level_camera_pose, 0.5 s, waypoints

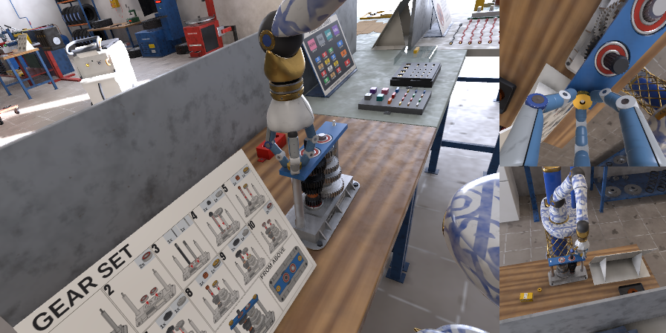R 35 347 528, 0 100 1, 86 0 -51, 22, tips 0 -19 145, 14 12 145, -19 8 146. Base. Camera 555, -9 54 84, 99 17 0
R509587382500600501586500449022t500500500i500500500m500500500 B500500500

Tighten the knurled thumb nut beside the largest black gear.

R509587382500600501572500430008t499529482i469480474m536480471
